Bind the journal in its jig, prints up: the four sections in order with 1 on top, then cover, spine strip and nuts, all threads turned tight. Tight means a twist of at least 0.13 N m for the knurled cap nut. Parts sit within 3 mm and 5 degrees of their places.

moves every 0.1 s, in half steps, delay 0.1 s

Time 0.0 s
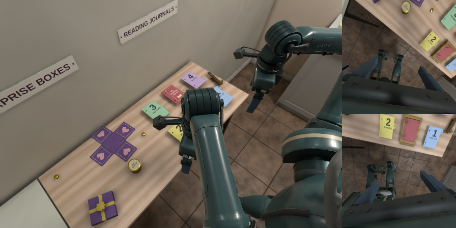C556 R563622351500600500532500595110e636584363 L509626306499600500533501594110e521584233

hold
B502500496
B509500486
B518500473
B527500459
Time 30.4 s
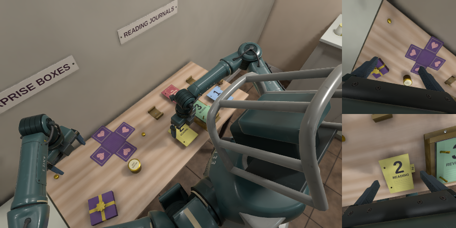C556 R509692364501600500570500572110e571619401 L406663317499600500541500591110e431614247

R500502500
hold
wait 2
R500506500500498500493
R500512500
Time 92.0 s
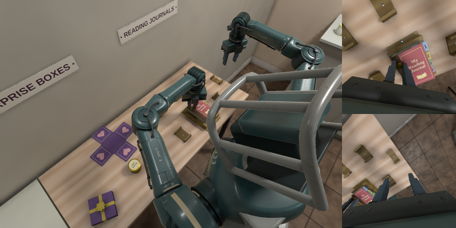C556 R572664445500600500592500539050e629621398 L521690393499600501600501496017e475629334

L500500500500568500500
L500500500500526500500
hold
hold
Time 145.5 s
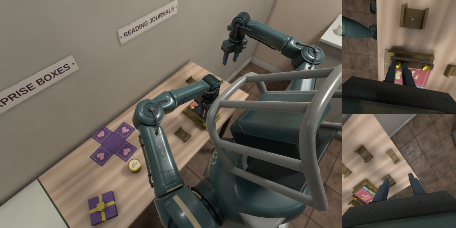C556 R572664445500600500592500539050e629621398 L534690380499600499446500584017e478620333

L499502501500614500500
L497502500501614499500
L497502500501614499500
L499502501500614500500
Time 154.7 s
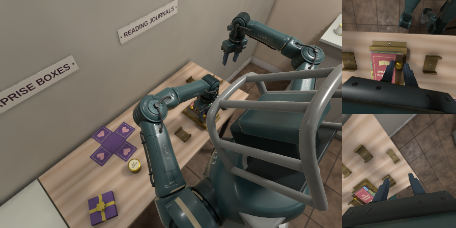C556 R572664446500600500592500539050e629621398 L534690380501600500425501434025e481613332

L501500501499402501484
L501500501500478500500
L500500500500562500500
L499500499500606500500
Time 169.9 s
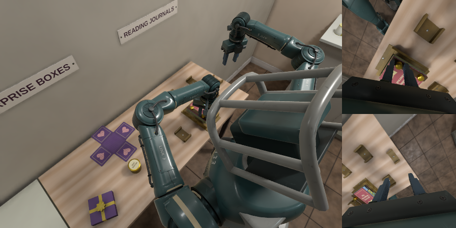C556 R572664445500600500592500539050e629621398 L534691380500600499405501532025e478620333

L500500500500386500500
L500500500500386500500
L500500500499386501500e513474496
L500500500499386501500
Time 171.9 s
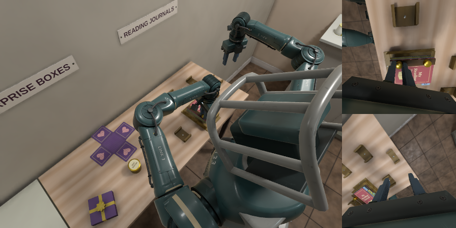C556 R572664445500600500592500539050e629621398 L534690380499600500462500592017e478623334

L497502500500614500500
L499502501500614500500
L499502501500614500500
L499500501500616500500
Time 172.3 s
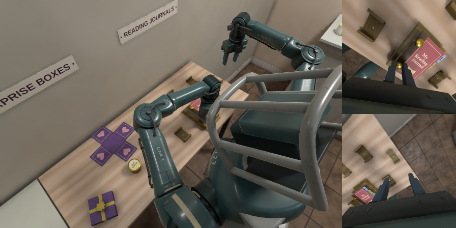C556 R572664445500600500592500539050e629621398 L534691380499600500542500591017e477625334

L497500500501616499500
L499500501501614499500
L499500501500614500500
L499502501501614501500
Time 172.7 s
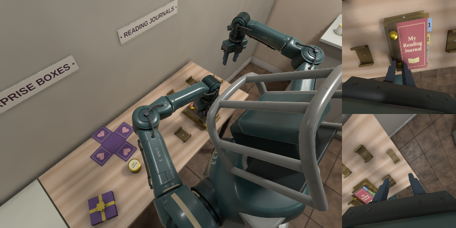C556 R572664445500600500592500539050e629621398 L534691380500600501596500529017e476628334

L499502501501614499500
L499500501501606499500
L499500501500568500500
L499500501500526500500
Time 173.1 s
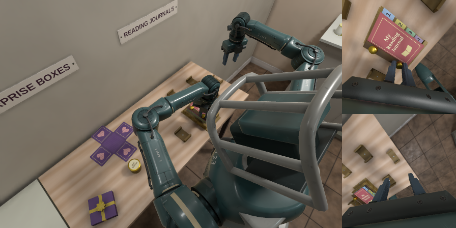C556 R572664445500600500592500539050e629621398 L534691380500600501589500454017e475630334

hold
hold
L499502501501454501510
L499502501501408501508e503484500
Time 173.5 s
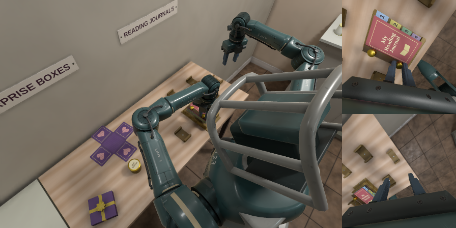C556 R572664445500600500592500539050e629621398 L534691380500600500588500452017e475631334

L500500500500386500500
L501498499500386500500
L501500499500386500500
L500500500499386499500
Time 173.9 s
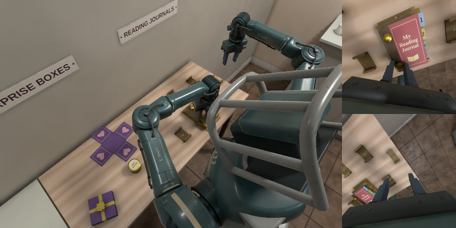C556 R572664445500600500592500539050e629621398 L534691380499600501595500530025e476628334

L500500500499386499500
L500500500499386501500
L501500499499386501500
L500500500500384500500
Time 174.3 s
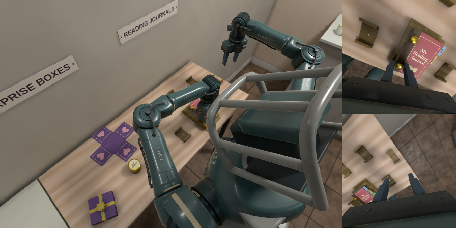C556 R572664445500600500592500539050e629621398 L534691380499600500542501591025e476626334

L500500500500384500500
L500500500500386500500
L500500500500386500500
L500500500500386500500
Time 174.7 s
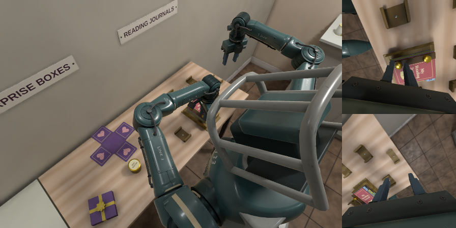C556 R572664445500600500592500539050e629621398 L534691380499600500461500592025e477624334

L501500499499386499500e506478497
L503500500499386499500
L500500500499386501500
L500500500499386501500
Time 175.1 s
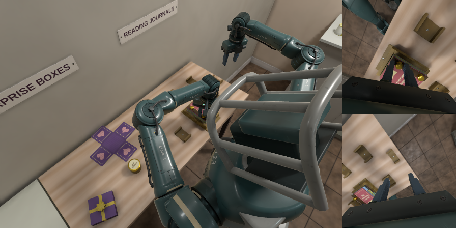C556 R572664445500600500592500539050e629621398 L534691380500600499406501533025e478620333

L500500500500386500500
L500500500500400500484
L500500500500476500500
L500500500500558500500
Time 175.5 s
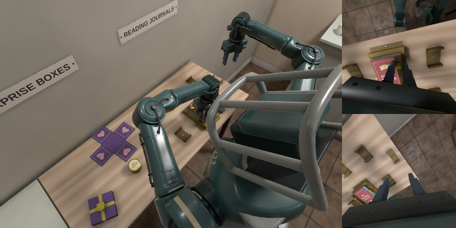C556 R572664445500600500592500539050e629621398 L534691380501600500407501462018e479616333

L499500501500600500500
L499500501500610500500
L499500501500610500500
L499500501501608499500
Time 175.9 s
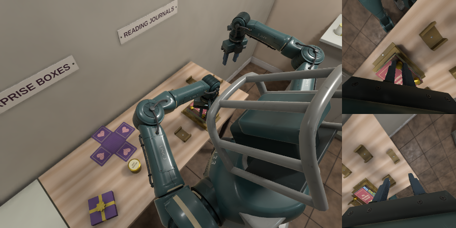C556 R572664445500600500592500539050e629621398 L534691380500600499405500531017e478620333

L499500501501610499500
L499500501501610499500
L499500501501610501500
L499500501503610500500
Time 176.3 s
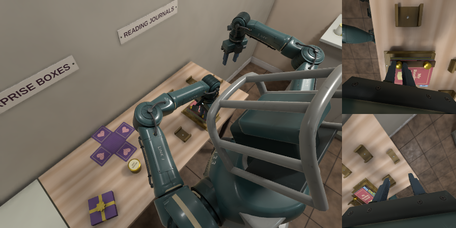C556 R572664445500600500592500539050e629621398 L534691380500600499455501589017e477623334

L499500501501610499500
L499500501500610500500
L499500501500610500500
L499500501503610500500
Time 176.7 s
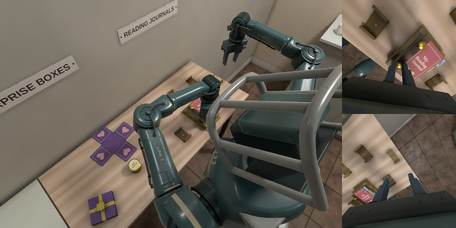C556 R572664445500600500592500539050e629621398 L534691380499600500532501595017e477626334

L500500500501612499500
L501500499500612500500
L500500497500610500500e496502499
L500500497500604500500
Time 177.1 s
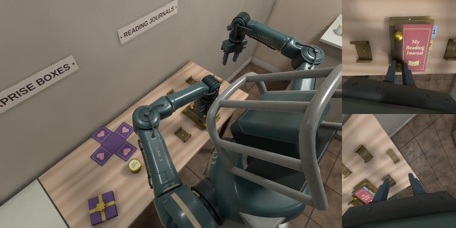C556 R572664446500600500592500539050e629621398 L534691380500600501590500543018e476628334

L499500499500568500500
hold
hold
hold
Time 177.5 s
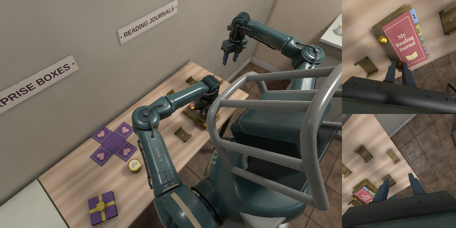C556 R572664445500600500592500539050e629621398 L534691380500600501600500505017e475629334

L497500500499510501500
L497500500501518501500
L499500499501514501500
hold
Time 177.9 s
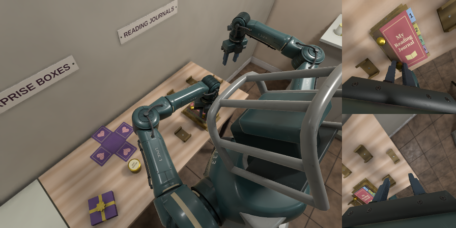C556 R572664446500600500592500539050e629621398 L534691380500600501600500498017e475629334

L499500499499502501500
hold
hold
L499500499500510500500
L499500499500518500500
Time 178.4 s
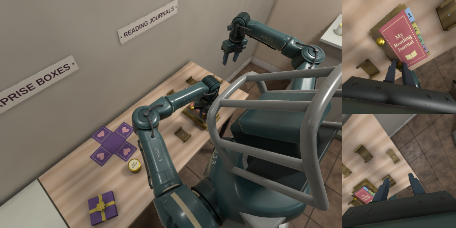C556 R572664446500600500592500539050e629621398 L534691380500600501600500496017e475629334

L497500500500516500500
hold
hold
L497500500499510501500
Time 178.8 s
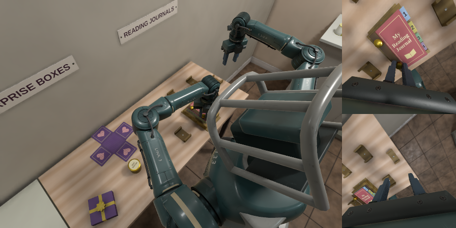C556 R572664445500600500592500539050e629621398 L534691380501600501599500488017e475629334

L497500500499518501500
L497500500501514501500
L497500500501506501500
hold
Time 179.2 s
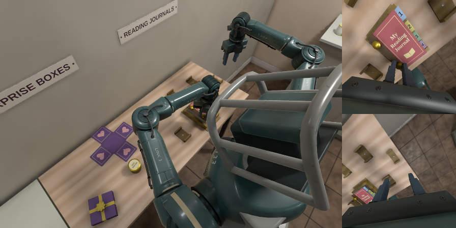C556 R572664446500600500592500539050e629621398 L534691380500600501598500480018e475629334

hold
L497500500499502501512
hold
L500500500500500500500
hold
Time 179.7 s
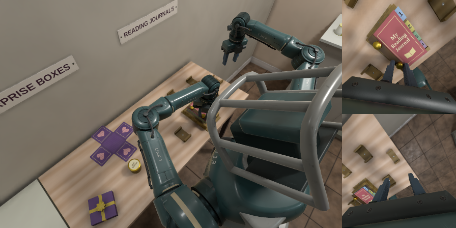C556 R572664445500600500592500539050e629621398 L534691380500600501598500479029e475629334

hold
hold
L500492500500500500512
L500480500
L499462499
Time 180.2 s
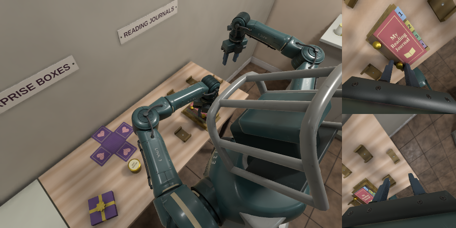C556 R572664445500600500592500539050e629621398 L534690380500600501598500479035e475629334

L497446497
L491434489
L481430476500500500509
L464440456
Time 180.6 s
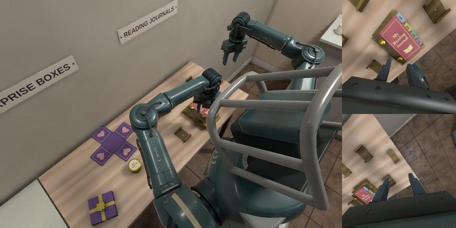C556 R572664446500600500592500539050e629621398 L533680379500600501598500479041e474624333

L451454441
L443462433
L441466431
L449472438499500501500
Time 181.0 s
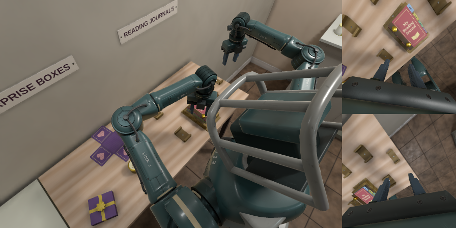C556 R572664445500600500592500539050e629621398 L524669368500600501598500479050e462618325

L460478449
L473486468e473488471
L483492480
L493496490
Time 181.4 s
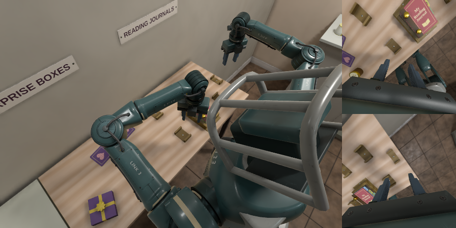C556 R572664445500600500592500539050e629621398 L515664357500600501598500479050e453615317

hold
hold
hold
hold
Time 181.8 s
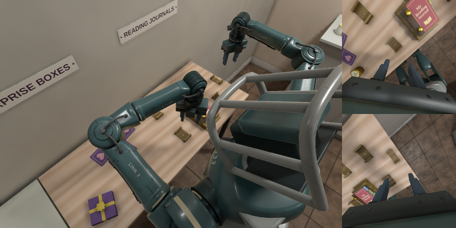C556 R572664445500600500592500539050e629621398 L515663356500600501598500479050e452615315

hold
hold
hold
hold
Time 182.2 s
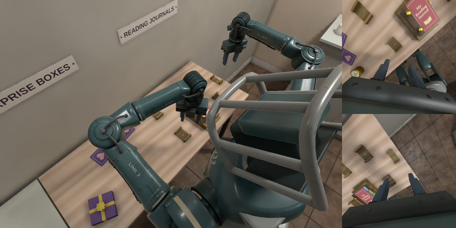C556 R572664445500600500592500539050e629621398 L515663356500600501598500479050e452615316

hold
hold
hold
hold
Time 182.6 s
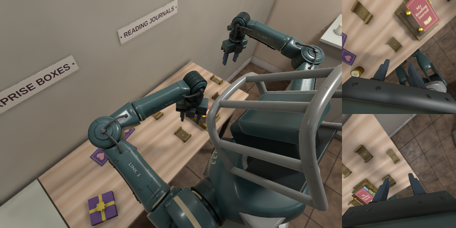C556 R572664445500600500592500539050e629621398 L515663356500600501598500479050e452615316

done
